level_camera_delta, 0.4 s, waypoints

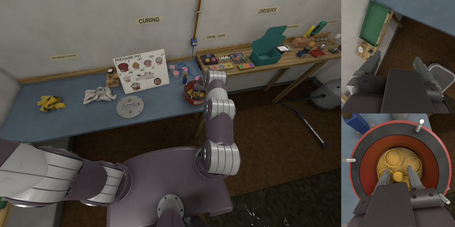R 215 817 679, 1 92 39, 100 0 -1, 50. L -607 505 107, -49 86 12, 79 39 47, 94. Base. Camera 882, 0 87 50, 100 0 0

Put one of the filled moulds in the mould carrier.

R500474500500500500500 L499500500500500500500 B500500500
